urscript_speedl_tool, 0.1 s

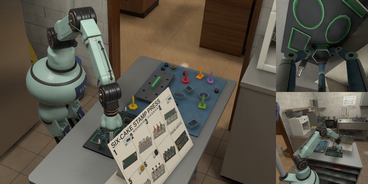R -93 1173 1172, 1 99 -10, 89 -6 -45, 47, tips 0 -32 146, 27 15 146, -27 15 146. Base. Camera 1211, 1 61 79, 100 -2 0

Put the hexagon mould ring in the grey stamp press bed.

speedl(in_tool([0.011, 0.003, -0.105, 0.00, 0.00, 0.00]), a=5)
rq_move(167)
set_thumb([0.000, -0.011, 0.001])
set_index([0.000, 0.000, 0.000])
set_middle([-0.009, 0.009, 0.001])
set_base([0.000, 0.000, 0.00])
